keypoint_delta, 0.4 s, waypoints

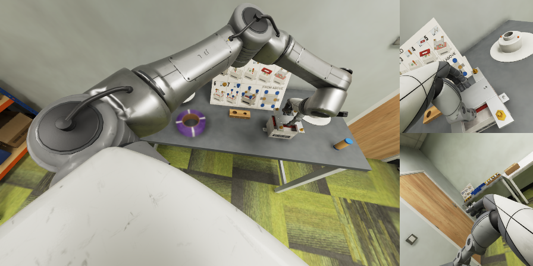R 574 288 -109, 34 17 92, 94 -6 -34, 104, tips 9 -10 133, 25 112 135, 7 113 135, -11 113 131. L 428 503 415, 2 100 2, -14 2 -99, 47, tips 13 -17 134, 26 -80 135, 7 -80 135, -11 -47 60. Base. Head 38 57. Camera 614, 0 84 55, 100 0 0

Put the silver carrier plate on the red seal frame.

R500500500500500500500500500 L500508500502499514497500485t499478496i499508499m499509498r500500500 B500500500 E499500
